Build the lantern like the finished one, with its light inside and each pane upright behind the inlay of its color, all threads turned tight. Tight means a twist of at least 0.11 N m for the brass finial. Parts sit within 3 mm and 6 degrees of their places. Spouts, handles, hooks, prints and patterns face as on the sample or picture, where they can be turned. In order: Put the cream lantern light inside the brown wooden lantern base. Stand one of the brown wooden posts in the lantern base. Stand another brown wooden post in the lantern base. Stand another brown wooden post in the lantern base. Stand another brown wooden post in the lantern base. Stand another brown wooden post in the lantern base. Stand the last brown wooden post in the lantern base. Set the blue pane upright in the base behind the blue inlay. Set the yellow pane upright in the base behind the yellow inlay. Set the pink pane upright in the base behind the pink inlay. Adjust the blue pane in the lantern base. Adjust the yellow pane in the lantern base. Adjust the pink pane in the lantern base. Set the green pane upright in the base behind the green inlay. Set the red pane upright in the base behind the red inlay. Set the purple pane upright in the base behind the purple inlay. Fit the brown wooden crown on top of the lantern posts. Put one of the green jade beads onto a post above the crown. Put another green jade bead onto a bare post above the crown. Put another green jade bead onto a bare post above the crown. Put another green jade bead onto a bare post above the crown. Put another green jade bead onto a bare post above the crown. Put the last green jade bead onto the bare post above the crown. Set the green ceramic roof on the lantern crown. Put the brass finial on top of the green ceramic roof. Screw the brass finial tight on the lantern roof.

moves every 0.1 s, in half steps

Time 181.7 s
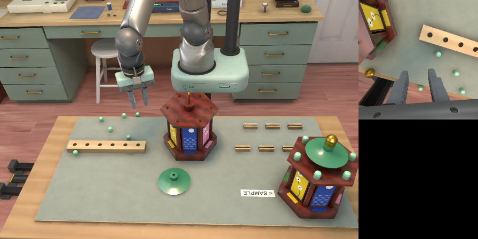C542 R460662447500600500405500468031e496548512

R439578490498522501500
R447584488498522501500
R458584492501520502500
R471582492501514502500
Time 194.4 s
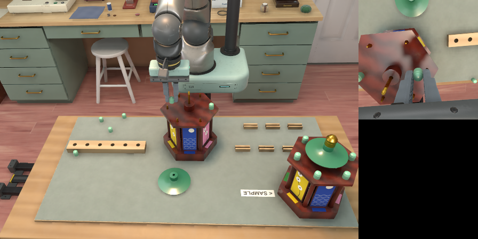C542 R492646434500600500400500503015e506546513

R584504444
R577516461
R563524475
R541524488
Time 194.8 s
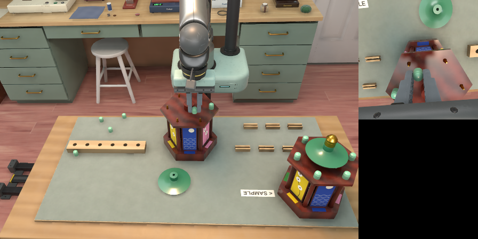C542 R509649425500600500400500503015e508548505

R522518495
R509508500
hold
hold
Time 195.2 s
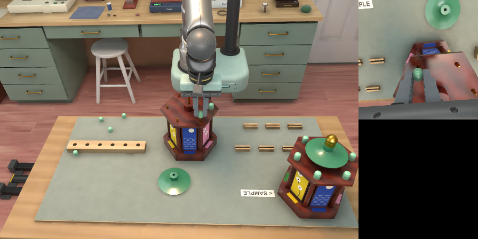C542 R512651424500600500400500503015e508549504

R500506500
R500512500502500499500
R498518501
R498520501
